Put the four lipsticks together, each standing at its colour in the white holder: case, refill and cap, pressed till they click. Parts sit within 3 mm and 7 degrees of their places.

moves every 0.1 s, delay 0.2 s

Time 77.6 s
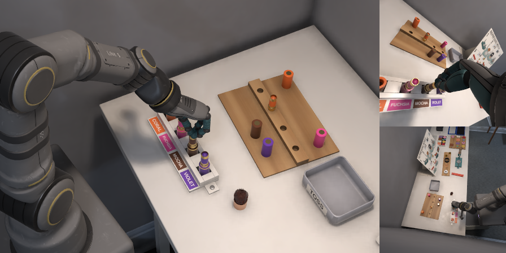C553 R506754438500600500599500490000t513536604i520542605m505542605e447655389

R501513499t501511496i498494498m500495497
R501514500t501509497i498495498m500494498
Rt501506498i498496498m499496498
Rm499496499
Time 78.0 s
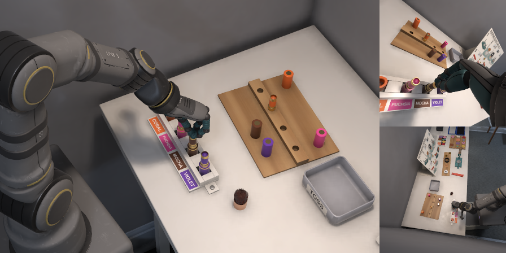C553 R506755438500600501600500490000t512537604i521542606m506541605e447655390

hold
R501514499
hold
hold
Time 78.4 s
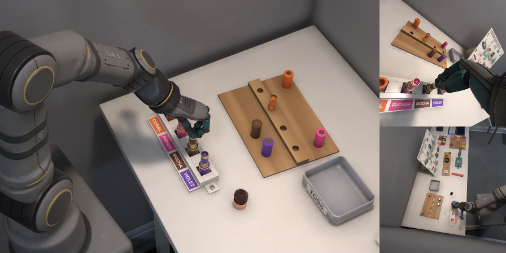C553 R506755438500600501600500490000t512537604i520542605m505541605e447656390

R501506499
R502499499i499496499m500497499
R504491501t501501500i500501500m500502500
R509485504t501491501i501509501m500511501
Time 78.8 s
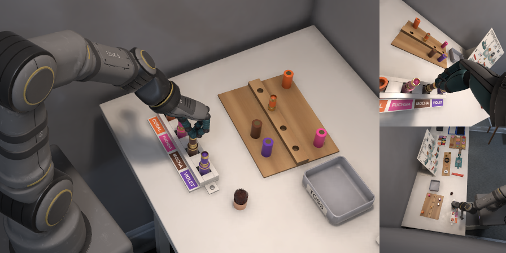C553 R506754438500600500600500490000t512536604i520542605m505541605e447656390

R522483514t500485500i501515500m501516500
R536486523i500514500m500515500
R549493532t500490500
R557499538500499500500
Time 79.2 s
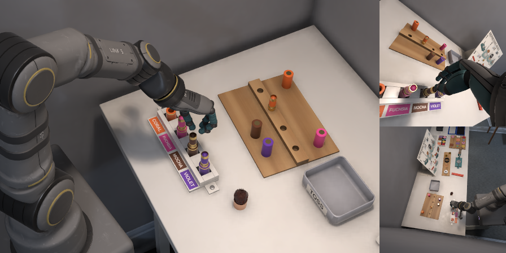C553 R511751441500600500599500490017t513525604i521554606m506554605e448656391

R562503541500496500500
R563506542500492500500
R563507541501488499500
R560508539501485499500
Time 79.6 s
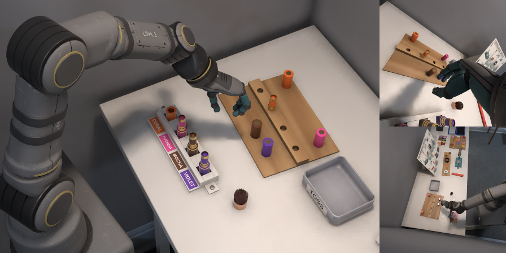C553 R528751453499600499600501492025t513521605i520558606m505558605e458661403

R553510534501485499500
R545512529501486499500
R533514521501490499500
R522514514
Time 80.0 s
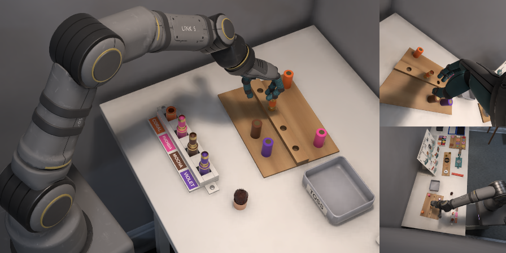C553 R544753464499600499600501507025t513520605i520558606m505558605e469669411

R512510508
hold
R502503501500499500500
hold
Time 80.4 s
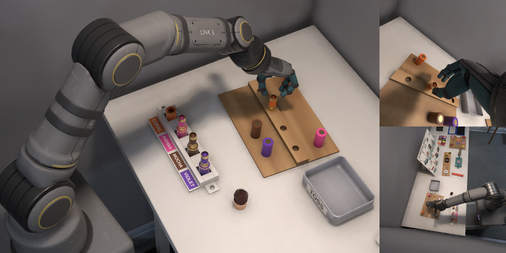C553 R550757467500600500599500512025t513520605i520558606m505558605e474673414

hold
hold
R500507499
R500513499
R500518499
